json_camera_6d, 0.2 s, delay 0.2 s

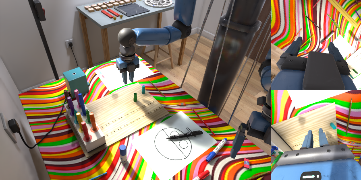R -35 -49 947, -1 74 67, 90 -29 33, 23. L 313 182 512, -15 90 40, -91 -29 31, 94. Base. Camera 711, 0 -74 -67
{"right": {"position": [-0.035, -0.049, 0.947], "rotation": [-0.443, -0.603, 0.664, 0.897, -0.293, 0.332], "gripper": 0.023}, "left": {"position": [0.313, 0.182, 0.512], "rotation": [-0.393, 0.315, -0.864, -0.907, -0.286, 0.308], "gripper": 0.094}, "base": [0.000, 0.000, 0.000]}

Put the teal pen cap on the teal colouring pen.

{"right": {"position": [0.037, -0.038, 0.979], "rotation": [-0.599, -0.538, 0.593, 0.800, -0.403, 0.444], "gripper": 0.023}, "left": {"position": [0.313, 0.182, 0.512], "rotation": [-0.393, 0.315, -0.864, -0.907, -0.286, 0.308], "gripper": 0.094}, "base": [0.000, 0.000, 0.000]}
